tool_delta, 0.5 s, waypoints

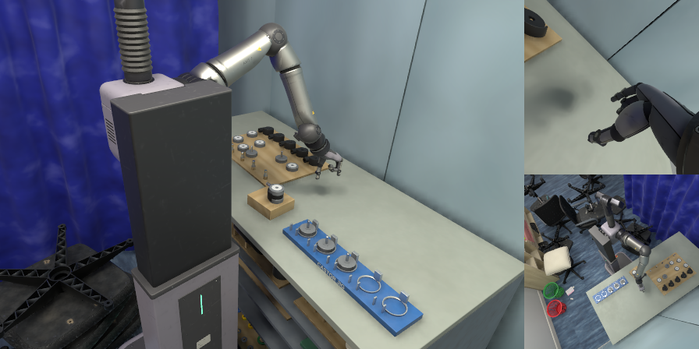R 253 657 1133, 0 100 0, 94 0 34, 46, tips 13 -1 104, 12 79 105, 5 36 62, -8 34 55. Base. Camera 763, 2 51 86, 100 -4 0

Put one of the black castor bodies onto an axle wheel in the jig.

R681560501493480428500t500500500i500500500m500500500r500500500 B500500500
